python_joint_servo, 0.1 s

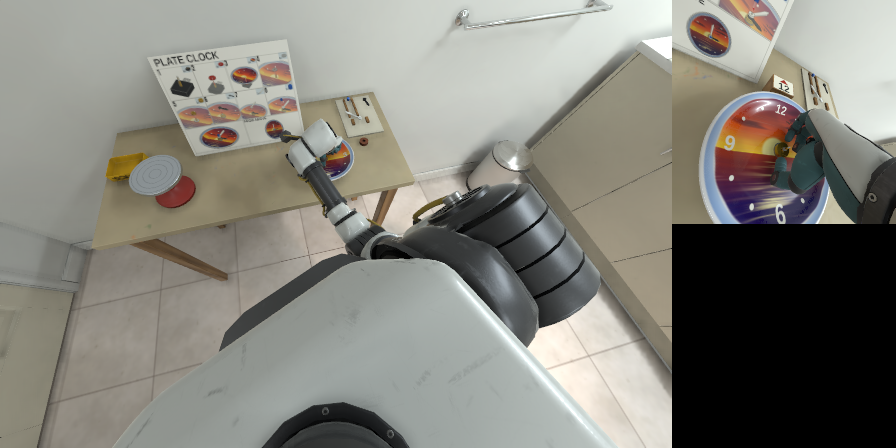R joints 15 3 90 -22 -78 42, 505 -316 886, -1 0 -100, 73 -68 -1, 15, tips 17 26 107, 17 68 108, 6 44 73, -10 40 63, -22 40 58. Torso joints 424. Base. Head -35 65. Camera 43 -38 1505, 34 -24 -91, -57 -82 0
arm.servo_j([0.270, 0.045, 1.575, -0.390, -1.368, 0.737])
arm.gripper.move(0.015)
arm.move_thumb(0.017, 0.026, 0.107)
arm.move_index(0.017, 0.068, 0.108)
arm.move_middle(0.006, 0.044, 0.073)
arm.move_ring(-0.010, 0.040, 0.063)
arm.move_little(-0.022, 0.040, 0.058)
torso.move(0.424)
base.move(0.000, 0.000, 0.000)
head.move(-0.610, 1.133)

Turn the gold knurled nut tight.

arm.servo_j([0.211, 0.189, 1.687, 0.029, -1.273, 0.270])
arm.gripper.move(0.016)
arm.move_thumb(0.017, 0.025, 0.107)
arm.move_middle(0.006, 0.044, 0.074)
arm.move_ring(-0.010, 0.040, 0.065)
arm.move_little(-0.021, 0.039, 0.059)
head.move(-0.607, 1.131)
